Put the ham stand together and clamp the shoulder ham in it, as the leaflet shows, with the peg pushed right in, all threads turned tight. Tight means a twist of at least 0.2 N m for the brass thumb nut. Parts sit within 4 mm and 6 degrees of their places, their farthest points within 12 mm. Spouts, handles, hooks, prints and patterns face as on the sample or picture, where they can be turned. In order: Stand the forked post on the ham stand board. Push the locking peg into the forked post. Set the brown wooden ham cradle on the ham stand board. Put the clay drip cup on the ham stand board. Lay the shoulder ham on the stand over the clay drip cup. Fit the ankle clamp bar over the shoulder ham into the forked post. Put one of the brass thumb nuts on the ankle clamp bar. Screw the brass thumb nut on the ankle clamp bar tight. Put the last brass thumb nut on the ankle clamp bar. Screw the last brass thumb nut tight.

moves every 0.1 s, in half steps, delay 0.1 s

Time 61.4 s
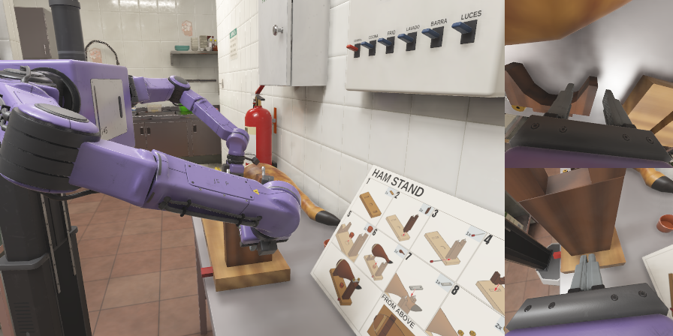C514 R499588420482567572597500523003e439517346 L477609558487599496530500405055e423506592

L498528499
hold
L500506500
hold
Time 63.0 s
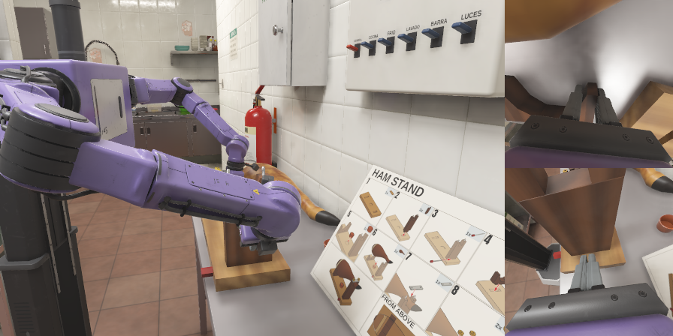C514 R499588420482567572597500523003e439517346 L477614558487599496530500405027e425508591

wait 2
L498492499
L498482499
L499464497498502499500
L500448493497504498500
L503426480495508492500
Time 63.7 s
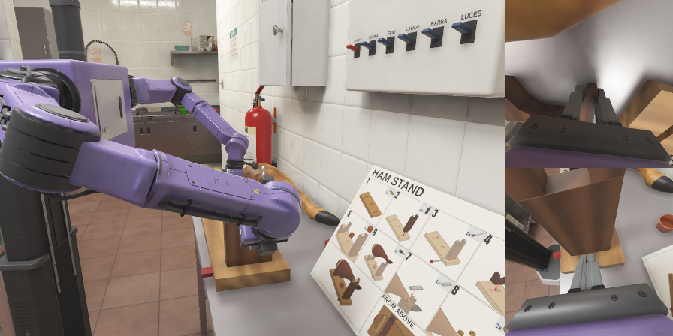C514 R499588420482567572597501523003e439517346 L477612557487599496530500405027e424507592

L504412467491514487500
L507402450488520481500
L511402441484524476500
L512408436484528473500
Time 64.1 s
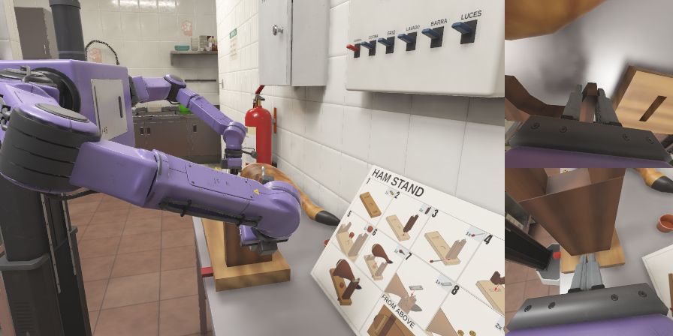C514 R499588420482567572597501523003e439517346 L477600553493599492524494403027e417505594

L514416436481528469500
L513428437482530468500
L514438440481530467500
L513448445481530467500
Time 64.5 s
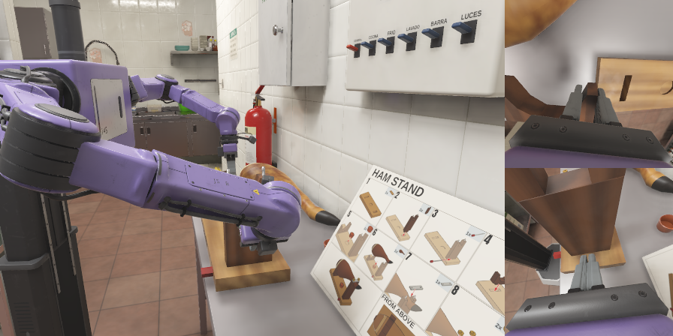C514 R499588420482567572597501523003e439517346 L479586543507598483507482402027e410504597

L515456450481528467500
L515464453481528467500
L516468456482528465500
L515472457482528465500
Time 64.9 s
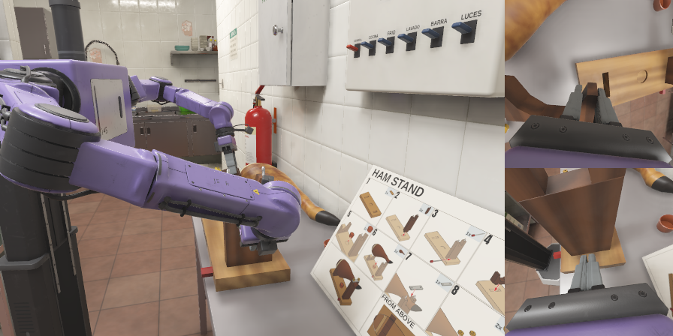C514 R499588420482567572597500523003e439517346 L482578535521593470487472405027e404506598

L514474459482528465500
L513476464483528466500
L513476464483528466500
L514474466483528466500
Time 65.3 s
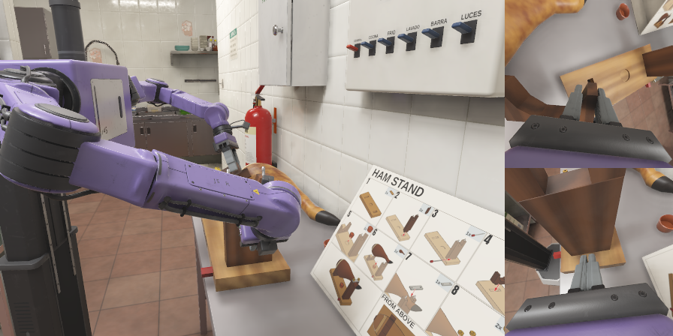C514 R499588420482567572597500523003e439517346 L484574528533584457467467412027e399508599

L515472465482528465500
L516466467482528465500
L516464467482526465500
L515462472485524467500
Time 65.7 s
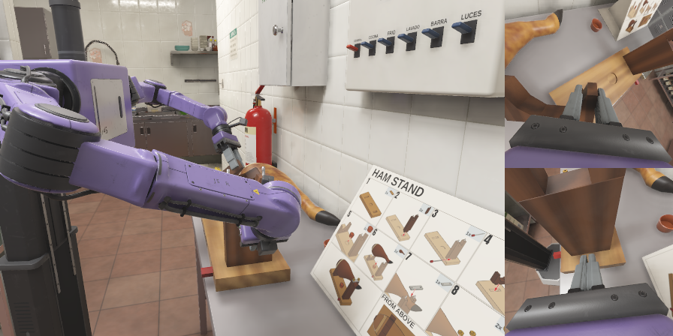C514 R499588420482567572597500523003e439517346 L486570523539572443447467422027e397509599

L513464475488520471500
L509472482490516478500
L506480487493510484500
L503488492496506491500
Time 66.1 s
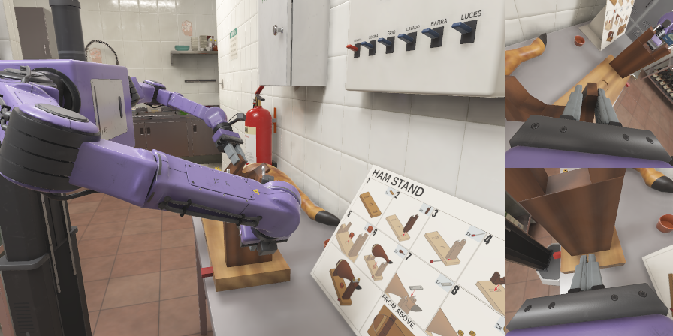C514 R499588420482567572597500523003e439517346 L489565518543560433433471431027e397509599

hold
L499496497499502497500
hold
hold
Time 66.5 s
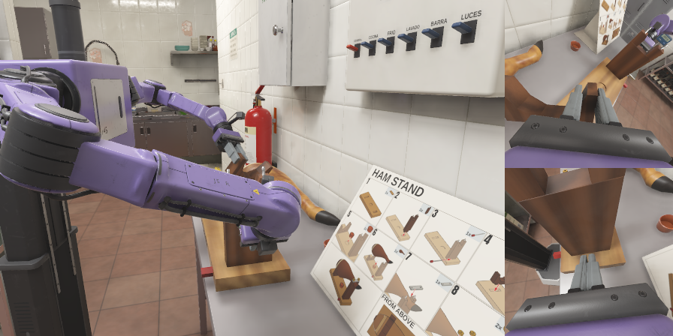C514 R499588420482567572597500523003e439517346 L489563517543557431430472434027e397509599

hold
hold
B500500495
B499500481
R499500497 B498500462
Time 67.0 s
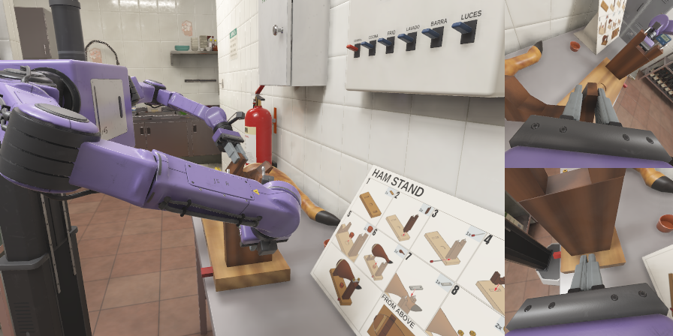C514 R499588420483567572597500523003e439517346 L489563517543557430430473434027e397509599

B497500446
R497500493 L500498496 B497500441
L500498496 B497500444
B498500457
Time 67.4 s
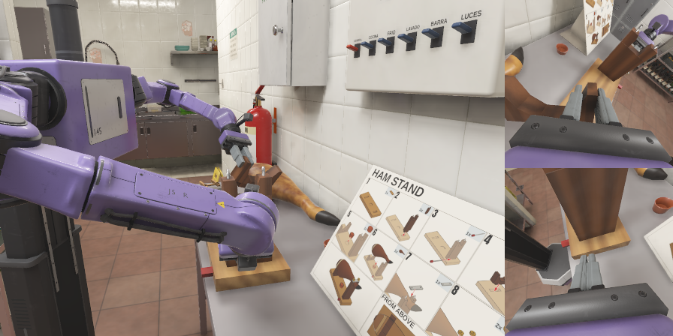C514 R491588403492567574600501510003e422517339 L494563502533557425422472444027e414509595

B499500475
R501498506 L500500504
L500500507
L500500504
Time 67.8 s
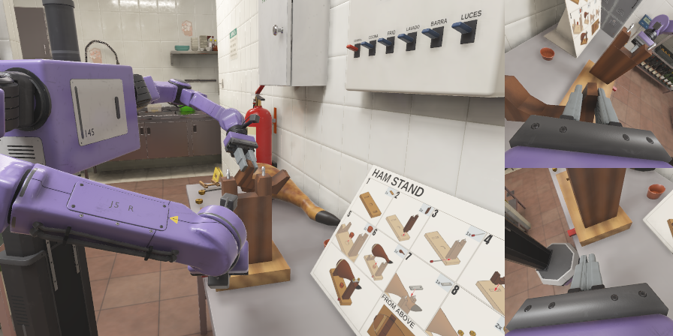C514 R484588394499567574600500501003e410517335 L496563491527557423417473451027e425509591

hold
hold
L497498501
L491502506498502496500
